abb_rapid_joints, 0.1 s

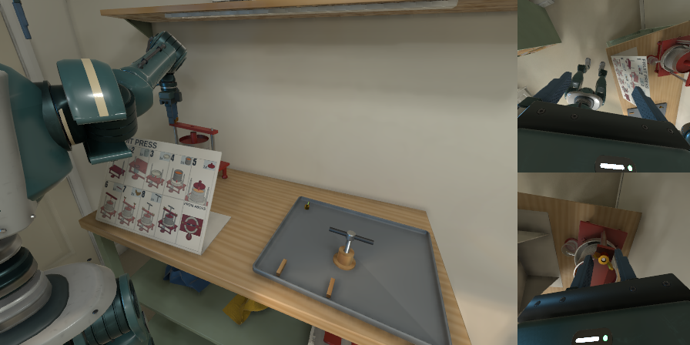R joints -61 140 27 47 -44 77 -63, 558 -497 258, 0 0 -100, 78 -62 0, 40. L joints 150 -15 -131 45 -14 104 -134, 411 -66 553, 0 0 -100, 0 -100 0, 110. Torso joints 492. Base. Camera -474 -191 522, 71 -54 -45, -59 -81 2
T_ROB_R: MoveAbsJ [-61.4,139.6,26.6,46.7,-43.7,77.3,-63.0], vmax, fine, tool0;
T_ROB_R: g_MoveTo 39.6;
T_ROB_L: MoveAbsJ [150.0,-14.6,-130.5,44.8,-14.3,104.4,-133.9], vmax, fine, tool0;
T_ROB_L: g_MoveTo 110.0;
Set_torso [492.4];
Set_base [0.0,0.0,0.0];

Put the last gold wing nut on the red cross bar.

T_ROB_R: MoveAbsJ [-59.2,139.9,26.2,46.1,-43.7,79.6,-63.1], vmax, fine, tool0;
T_ROB_L: MoveAbsJ [150.1,-14.5,-130.5,45.0,-14.2,104.3,-133.9], vmax, fine, tool0;
